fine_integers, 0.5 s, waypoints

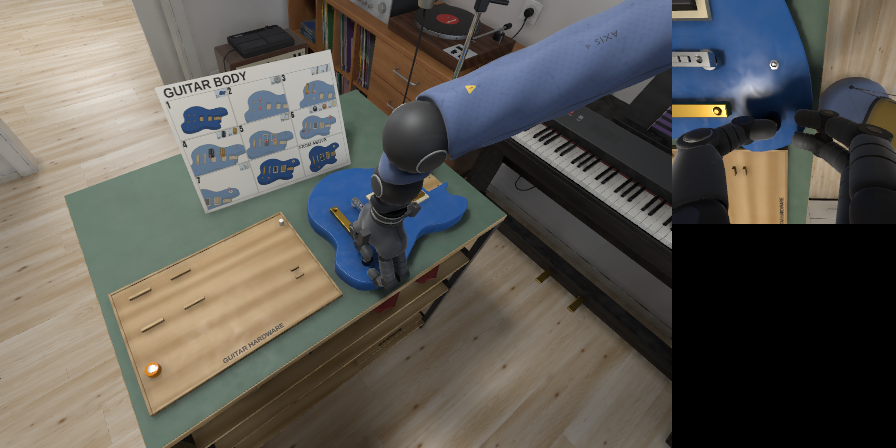R 608 -175 60, 2 0 -100, -100 -9 -2, 19, tips 0 -20 156, 15 21 160, -15 21 160. Base. Camera 328 86 699, 51 -30 -81, -44 -90 5
60761,-17528,5970,-23080,21128,-200,1906,0,-2040,15580,1517,2123,16037,-1517,2110,15979,0,0,0

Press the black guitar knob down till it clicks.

60625,-17695,4568,-23215,21257,39,2713,0,-2846,16575,1517,2136,16029,-1517,2145,16064,-6,-2,-8
